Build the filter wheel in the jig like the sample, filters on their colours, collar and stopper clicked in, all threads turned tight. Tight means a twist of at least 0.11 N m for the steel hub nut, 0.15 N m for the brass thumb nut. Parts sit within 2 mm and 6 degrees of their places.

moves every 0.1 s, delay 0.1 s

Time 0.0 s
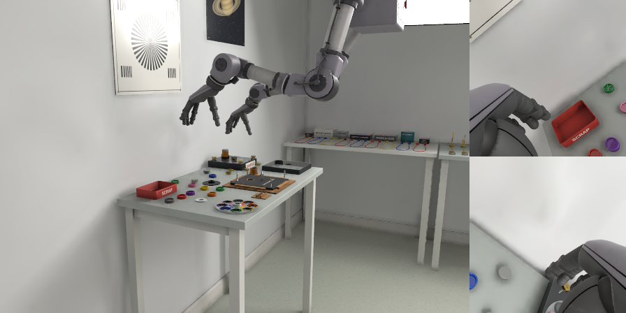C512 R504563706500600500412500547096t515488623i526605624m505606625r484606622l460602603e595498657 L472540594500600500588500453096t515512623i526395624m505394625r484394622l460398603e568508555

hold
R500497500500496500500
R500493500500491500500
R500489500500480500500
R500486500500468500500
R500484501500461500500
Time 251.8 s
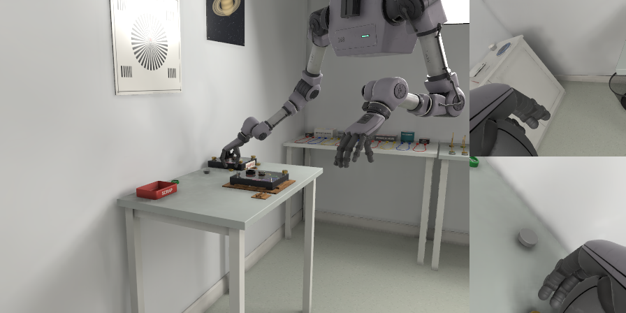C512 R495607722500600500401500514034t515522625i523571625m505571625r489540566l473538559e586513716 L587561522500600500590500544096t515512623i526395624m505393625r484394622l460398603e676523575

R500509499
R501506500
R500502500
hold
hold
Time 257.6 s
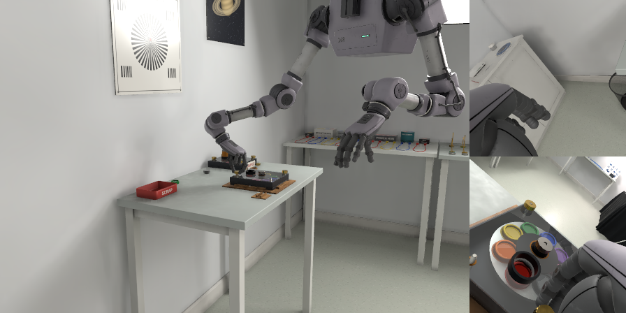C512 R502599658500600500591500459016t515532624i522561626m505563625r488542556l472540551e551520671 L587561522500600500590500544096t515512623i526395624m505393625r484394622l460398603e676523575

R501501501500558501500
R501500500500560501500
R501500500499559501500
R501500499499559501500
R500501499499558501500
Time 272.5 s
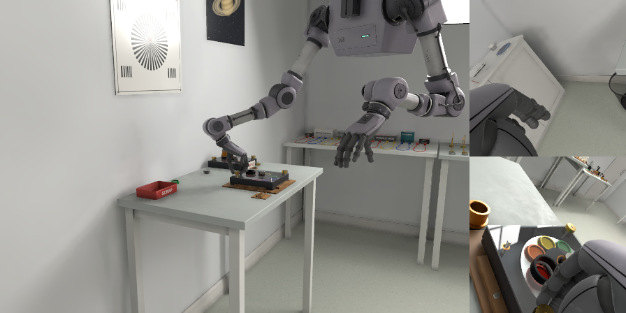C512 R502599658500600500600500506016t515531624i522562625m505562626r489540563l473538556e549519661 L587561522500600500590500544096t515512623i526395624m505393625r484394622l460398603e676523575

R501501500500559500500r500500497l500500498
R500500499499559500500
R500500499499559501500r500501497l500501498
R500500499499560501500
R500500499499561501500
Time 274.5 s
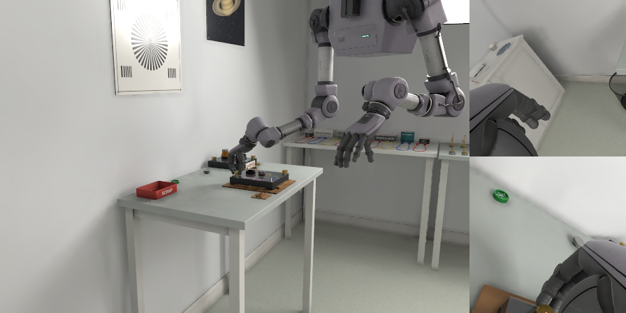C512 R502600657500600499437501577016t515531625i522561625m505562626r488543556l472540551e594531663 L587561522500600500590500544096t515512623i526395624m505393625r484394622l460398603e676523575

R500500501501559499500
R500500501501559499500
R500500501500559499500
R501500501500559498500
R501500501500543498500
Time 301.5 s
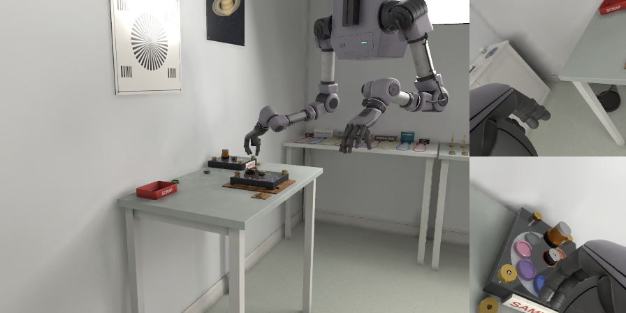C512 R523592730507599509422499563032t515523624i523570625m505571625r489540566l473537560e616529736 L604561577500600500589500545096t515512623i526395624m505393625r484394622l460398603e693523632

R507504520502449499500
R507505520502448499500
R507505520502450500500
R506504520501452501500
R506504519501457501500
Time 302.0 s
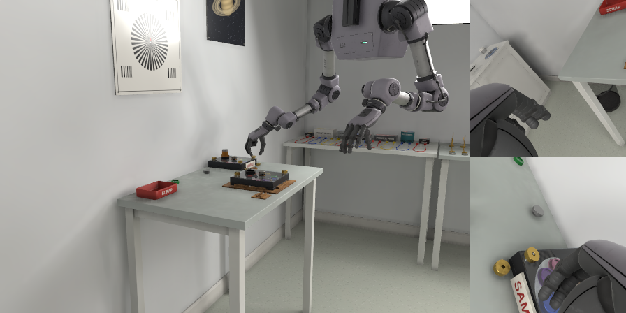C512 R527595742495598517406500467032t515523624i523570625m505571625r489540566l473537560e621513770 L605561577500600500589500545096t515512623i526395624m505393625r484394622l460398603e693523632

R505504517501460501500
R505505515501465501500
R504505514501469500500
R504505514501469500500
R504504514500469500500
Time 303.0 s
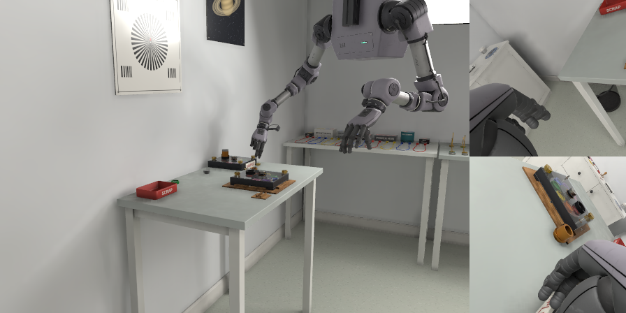C512 R531600755477597504490501401032t515523624i523570625m505571625r489540566l473537560e598495789 L604561577500600500589500545096t515512623i526395624m505393625r484394622l460398603e693523632

R500501501
hold
hold
R500507500
R501513500
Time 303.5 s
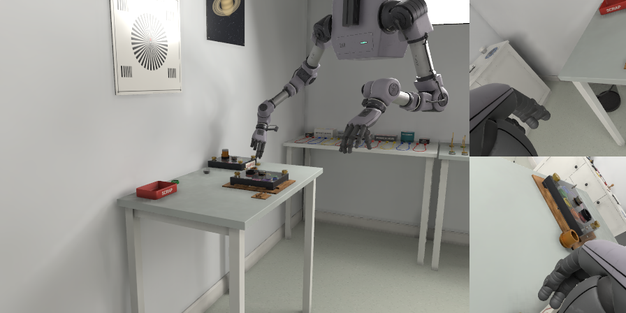C512 R531600756477597502495501400032t515523624i523570625m505571625r489540566l473537560e597496788 L604561577500600500589500545096t515512623i526395624m505393625r484394622l460398603e693523632

R501515500
R500513501
R499511501
R500510500
R500509500
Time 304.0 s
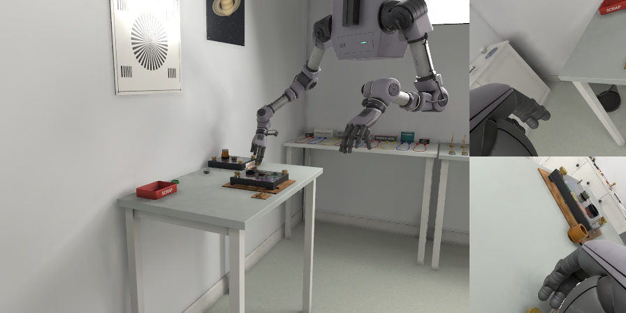C512 R531607756477597501495500400032t515523624i523570625m505571625r489540566l473537560e597502783 L604561577500600500589500545096t515512623i526395624m505393625r484394622l460398603e693523632

R500507499
hold
R500501500
hold
R500500500
Rt500501500i500499500m500499500
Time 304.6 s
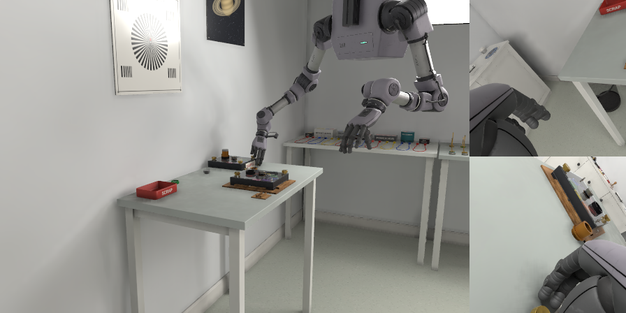C512 R531610756477597502495500400032t515523624i523570625m505571625r489540566l473537560e597505780 L605561577500600500589500545096t515512623i526395624m505393625r484394622l460398603e693523632

Rt500505500i500496500m500496500
Rm500496500
Rt500504500i500496500m500496500
Rt500504500i500496500m500496500
Ri500496500m500496500
Rt500504500i500496500m500495500
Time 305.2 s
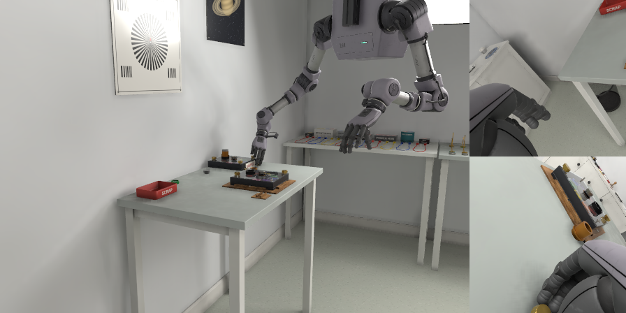C512 R531610756477597502495500400020t515529624i522564625m505564625r489540566l473537560e597505781 L605561577500600500589500545096t515512623i526395624m505393625r484394622l460398603e693523632

Rt500499500i500501500m500495500
Rt500504499i500499499m500499499l500500499
Rt501510497i500497499m500498498r500500498l500500498
R500499500t501512497i500496499m500498498r500500497l500500497
R500493500t501508498r500500497
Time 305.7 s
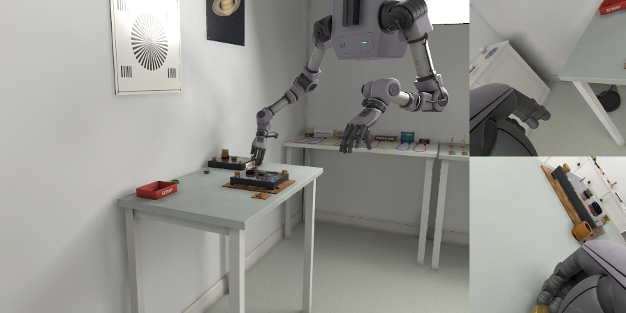C512 R531610756477597502495501400018t515531624i522563625m505563625r489540565l473537558e597505781 L605561577500600500589500545096t515512623i526395624m505393625r484394622l460398603e693523632

R500485500i500495499m500495498r500500497l500500497
R500470502r500500497
R500459501t501508498r500500497l500500498
R500462500t501509498r500500497l500501498
R500473499t501510497i500495498m500495498r500501497l500501498
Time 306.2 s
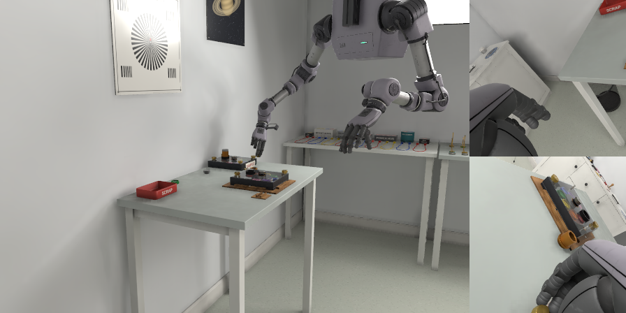C512 R531596756477597502495501400017t515531624i522563625m505563625r489540560l473537555e596493790 L604561577500600500589500545096t515512623i526395624m505393625r484394622l460398603e693523632

R500487498t501512497i500494498m500494498r500501497l500501498
R500496500l500501498
Rm500493498r500501499
Rt501512496i499493498r500501499l500501499
Rr500501499l500501499
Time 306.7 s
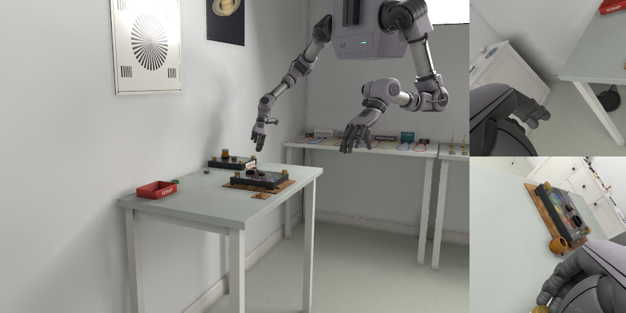C512 R531591756477597502495501400016t515531624i522562625m505563625r488542557l473539552e593484795 L605561577500600500589500545096t515512623i526395624m505393625r484394622l460398603e693523632

B500501507
B500503518
R500500499 B499504532
B498505544
R500500500 B497506556
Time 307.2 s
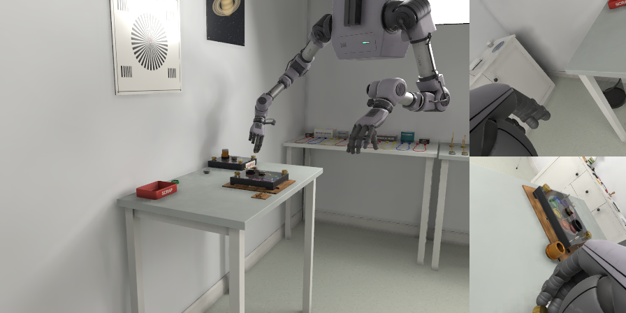C512 R527591747477597500501500400014t514533623i522562625m505561625r488542556l472540551e588484792 L612561573500600500586500551096t515512623i526395624m505393625r484394622l460398603e695523634

B497507564
B497508570
B497509575
B497509577
B497509578
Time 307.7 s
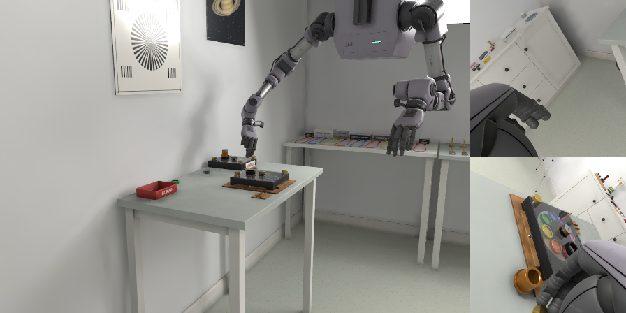C512 R516591714478597495526501404014t514533623i522562625m505561625r488542556l472540551e565484773 L641561567500600500571500571096t515512623i526395624m505393625r484394622l460398603e707523645

Rt503511497i499493498m500494497r500501500 B497508576
B497508571
B497507563
B498506552
B498505542
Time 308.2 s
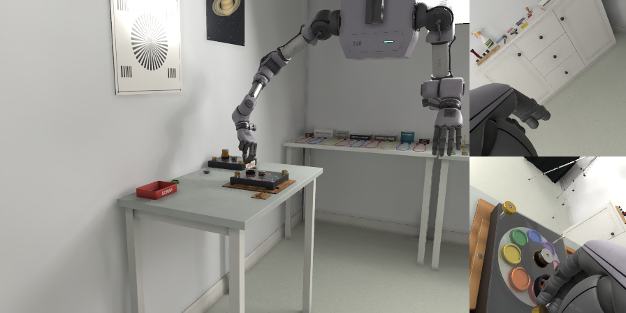C512 R513591677480597489550501414014t516533623i522562625m505561625r488543556l472540551e545484746 L672561567500600500550500587096t515512623i526395624m505393625r484394622l460398603e716523660

B499504530
B499502517
hold
hold
hold
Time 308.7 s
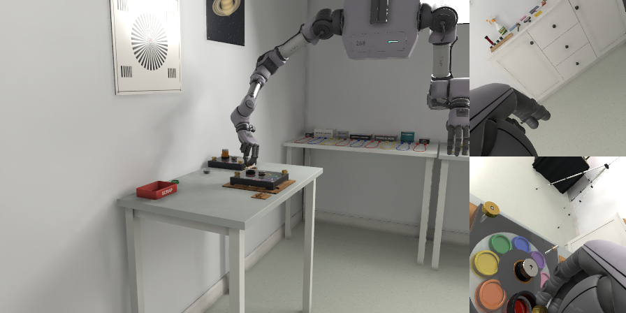C512 R514591667481597488557501418014t516533623i522562625m505561625r488543556l472540551e540484736 L681561569500600500543500590096t515512623i526395624m505393625r484394622l460398603e718523667

hold
hold
R501495497500499500500
R504490492500496500500
R511491479500488500500
R519497465500481500500
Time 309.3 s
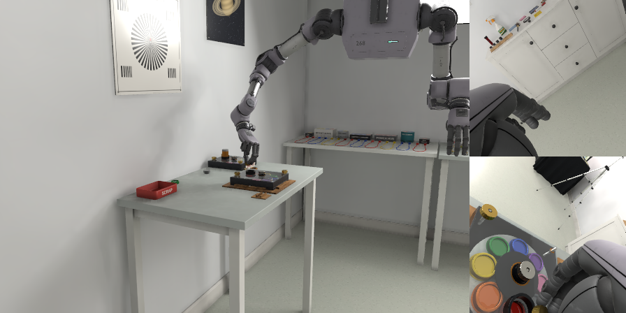C512 R515589664482597487560501420014t516533624i522562625m505561625r488543556l472540551e539484735 L681561569500600500543500590096t515512623i526395624m505393625r484394622l460398603e718523667

R524502452500476500500t501511497i499492498
R525505448500473500500
R524507450501474500500
R523508454501476500500
R518508465501481500500
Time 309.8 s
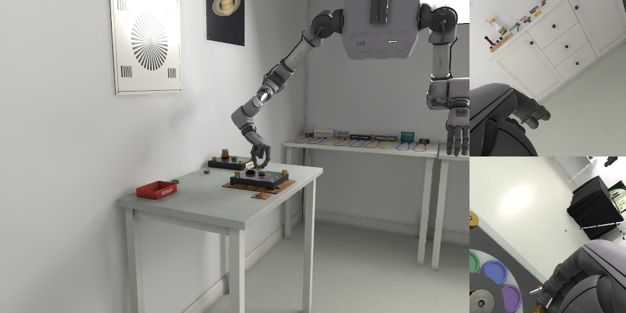C512 R528591639489597480589501454014t515532624i522561625m505561625r488543556l472540551e553512715 L681561569500600500543500590096t515512623i526395624m505393625r484394622l460398603e717523667

R513507475500487500500
R506505488500493500500
R502503497
hold
hold
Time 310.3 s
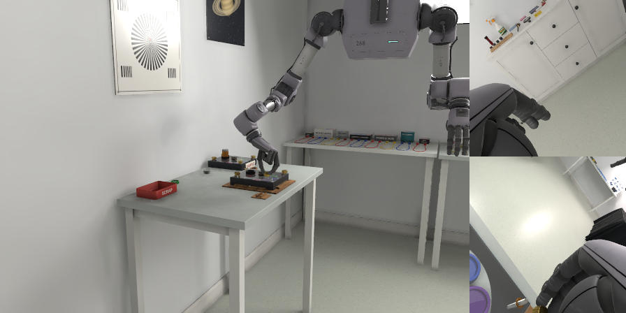C512 R532593630492597479595501470014t515532624i522561625m505561625r488543556l472540551e557518705 L681561569500600500543500590096t515512623i526395624m505393625r484394622l460398603e718523667

hold
hold
R500500500
hold
hold
R500500501
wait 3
R506500501502500500500
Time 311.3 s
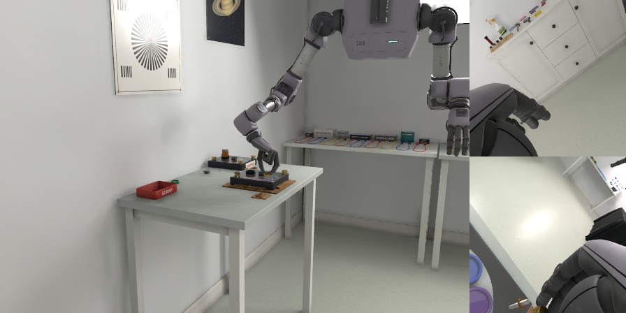C512 R532594631492597479595501470014t515532624i522561625m505561625r488543556l472540551e557518705 L681561569500600500543500590096t515512623i526395624m505393625r484394622l460398603e718523667

R512501503504500500500
R514503503504501500500
R510504501
R504505501501500500500
R501505500
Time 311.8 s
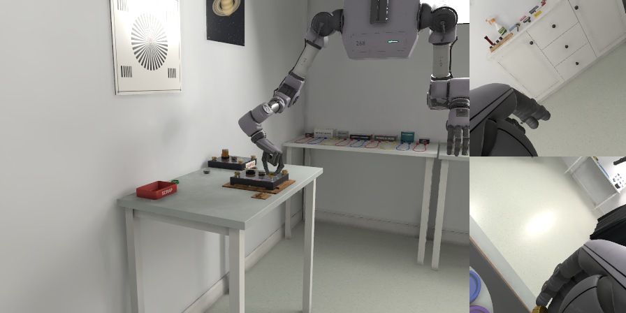C512 R537595632492598484595502469014t515532624i522561625m505561625r488543556l472540551e561520705 L681561569500600500543500590096t515512623i526395624m505393625r484394622l460398603e718523667

R500506500
R500506500
R500505500
R500505499t502509498i500494498m500495498l500501500
Rt502510498i499493498
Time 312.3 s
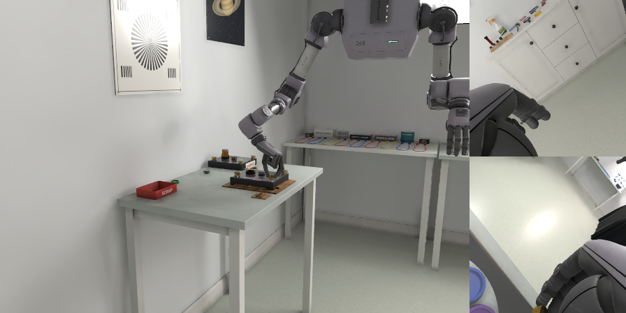C512 R537597632492598484595502470014t515532624i522561625m505561624r488543556l472540551e562521704 L681561569500600500543500590096t515512623i526395624m505393625r484394622l460398603e718523667

Rt502511497
Rt502512497
hold
R500503500
R500500500
R500496500
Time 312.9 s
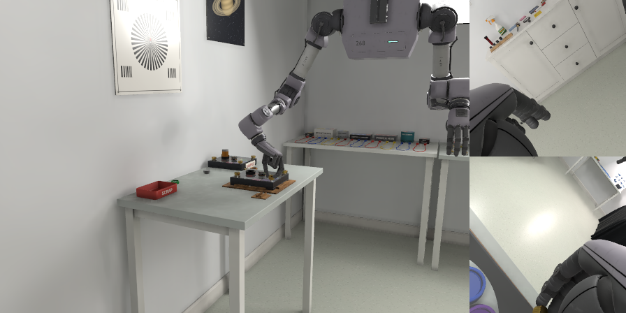C512 R537597632492598484595502470014t515532624i522561625m505561625r488543556l472541551e562521704 L681561569500600500543500590096t515512623i526395624m505393625r484394622l460398603e718523667

R500493501499500500500
R499492503497499499500
R496494510493498497500t502507498i500495498m500497498
R494496516488496496500
R492500521484495495500i500494498m500496498
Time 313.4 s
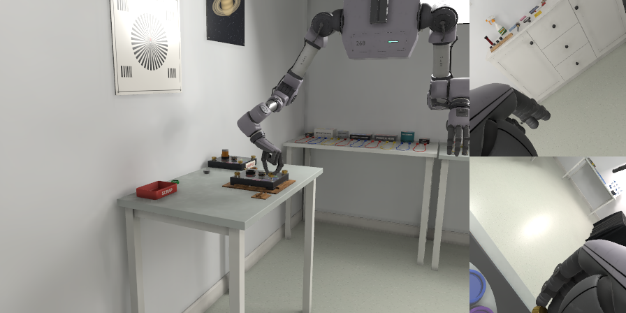C512 R537594634495597477596498472014t515532624i522561625m505561625r488543556l472541551e559518708 L682561569500600500543500590096t515512623i526395624m505393625r484394622l460398603e718523666

R492503522483495495500t501508498
R492505519485496495500i500495498m500497499
R493506516487497495500
R495506510491498497500
R498506505495499499500
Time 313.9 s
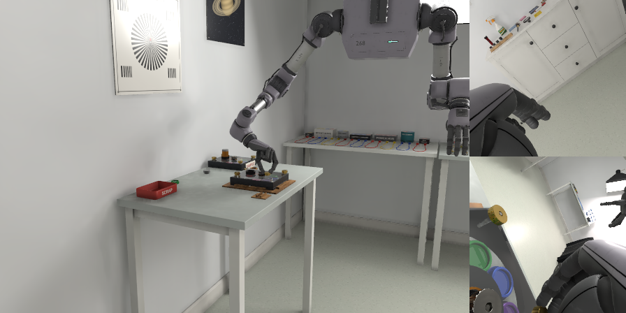C512 R533596643506587451597483481015t516531624i522561624m505561624r488543556l472541551e550510716 L681561569500600500543500590096t515512623i526395624m505393625r484394622l460398603e718523666

hold
hold
R500500500
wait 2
R500503500
R500505500
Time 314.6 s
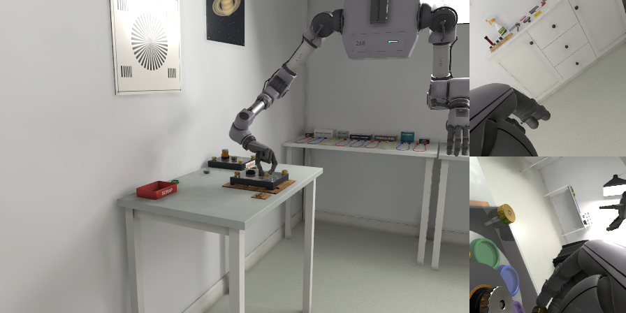C512 R533597644506586449597483482015t516531624i522561624m505561624r488543556l472541551e551510715 L681561569500600500543500590096t515512623i526395624m505393625r484394622l460398603e718523667

R500505500
R499504500
hold
R500501500
hold
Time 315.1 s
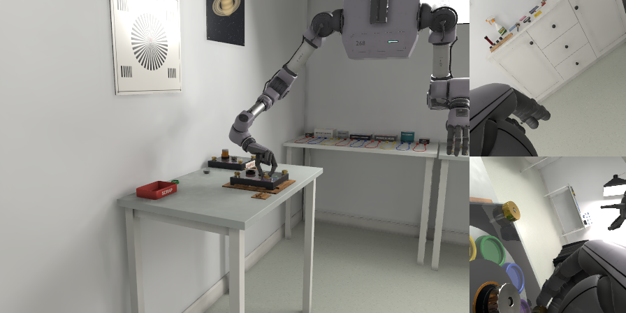C512 R533599644506586449597483482014t515532624i522561624m505561625r488543556l472541551e551512713 L681561569500600500543500590096t515512623i526395624m505393625r484394622l460398603e718523667

hold
R500501500t500504499i500497499m500498499
Rt501500500i500499500m500499500
R500501500t500499500i500501500m500501500
hold
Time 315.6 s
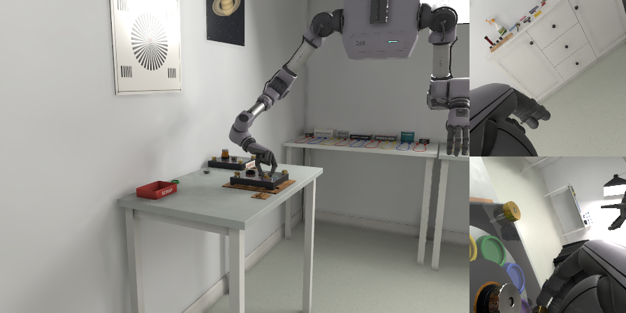C512 R533599644506586450597483482015t515532624i522562625m505561625r488543556l472541551e551512713 L681561569500600500543500590096t515512623i526395624m505393625r484394622l460398603e718523667

Rt501498500i500501500m500502500
Ri500501500
Rt501493500i500505500m500505500
Rt501489501i501507500m500507500r500498504l500498504
Rt501488501r500499505l500499504
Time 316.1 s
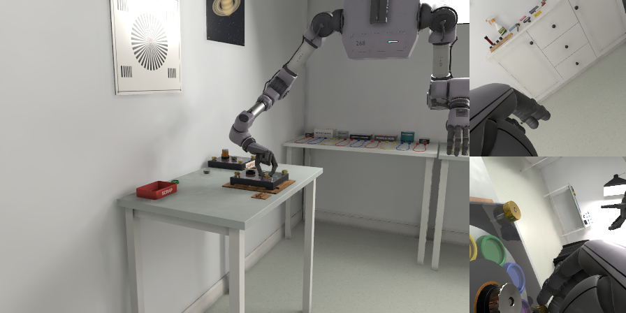C512 R533599644506586449597483482022t514530623i522566625m505565625r488543556l472541551e551512713 L681561569500600500543500590096t515512623i526395624m505393625r484394622l460398603e718523667

Rt501489501m500504500r500499505l500499504
Rt502490501r500499505l500499504
Rr500499505l500499504
R500497501r500499504l500499503
R500490501l500499502
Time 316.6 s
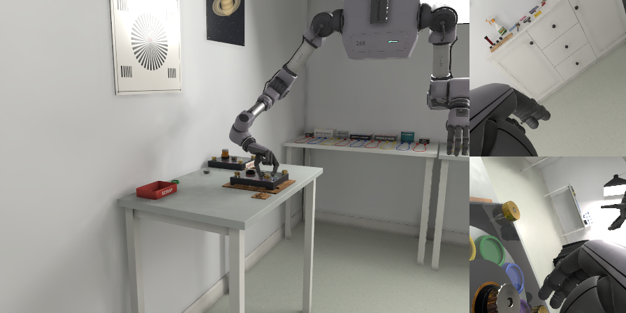C512 R533599644506586449597483482032t514523623i523571625m505571625r489541564l473538558e551512714 L681561569500600500543500590096t515512623i526395624m505393625r484394622l460398603e718523667

R500487499506499500500
R500489496515499501500t499504500
R501493494524500503500t499506500
R502497494530500504500
R502499493529501504500
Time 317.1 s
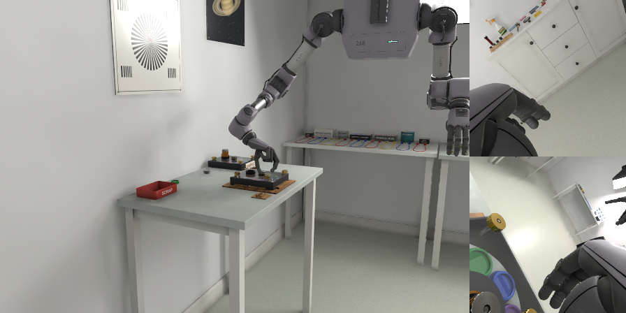C512 R533595644505594468597488480036t515520625i523571625m505571625r489540566l473537559e551511714 L681561569500600500543500590096t515512623i526395624m505393625r484394622l460398603e718523667

R501499494522501503500
R500500498513500502500
R500500500506500501500
hold
R500500500
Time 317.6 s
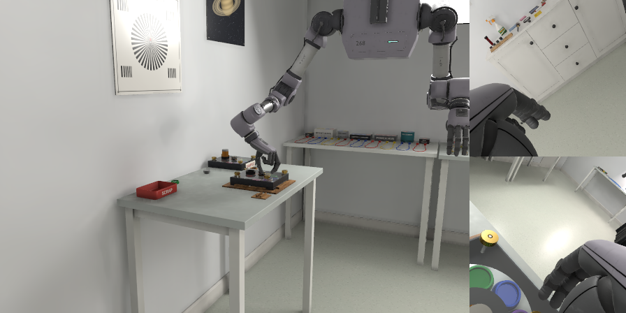C512 R533594643500600501597500477033t515523624i523571625m505571625r489540566l473537559e556518702 L681561569500600500543500590096t515512623i526395624m505393625r484394622l460398603e718523667

hold
hold
R501500498
R501502498
R501504499
R501506500
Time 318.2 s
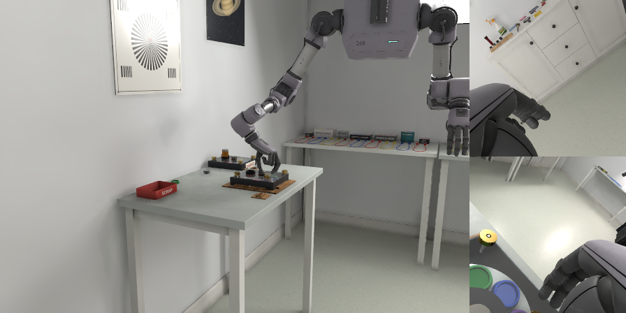C512 R534595642500600501597500477033t515523624i523571625m505571625r489540566l473537559e556519702 L681561569500600500543500590096t515512623i526395624m505393625r484394622l460398603e718523667

R500508500
R500510499
R500509499
R500507500
hold
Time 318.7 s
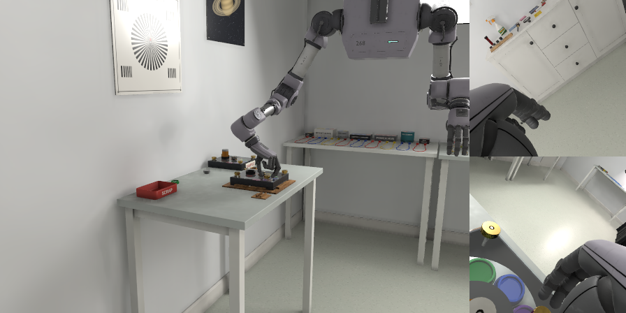C512 R534599642500600500597500477033t515523624i523571625m505571625r489540566l473537559e558520699 L681561569500600500543500590096t515512623i526395624m505393625r484394622l460398603e718523667

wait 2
Rt500502500m500499501
Rt500505500i500497501m500496501
hold
Rt500505500i500496500m500494500
Rt500505500i499494500m500494500
Rt500505500i499494500m500494500
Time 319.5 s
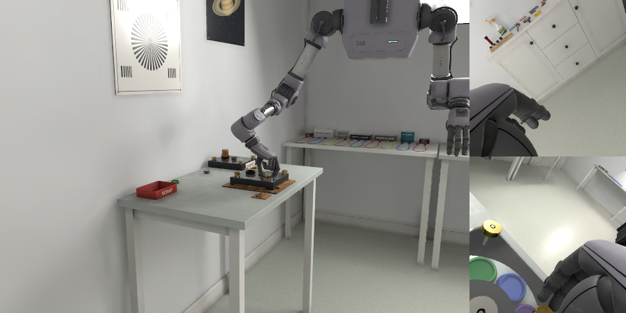C512 R534600642500600500597500477025t515527625i522568626m505566626r489540566l473537559e558520699 L681561569500600500543500590096t515512623i526395624m505393625r484394622l460398603e718523667

Rt500505500i499494500m500494500
Rt500500499i499493499m500499499
Rt500502499i500497499m500498499
Rt501509498i500497499m500496498r500500499
Rt501514497i500496499m500494498r500500497l500500497
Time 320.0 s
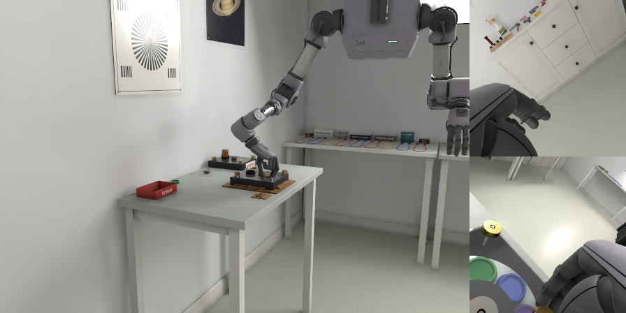C512 R534600642500600501597500477018t515528625i522561625m505562626r489540566l473537559e558520699 L681561569500600500543500590096t515512623i526395624m505393625r484394622l460398603e718523667

Rm500494498
R500499500r500500497
R500495500i500495498r500500497l500500498
R500490498m500493497l500500498
R500486487500501500500r500500497l500500498
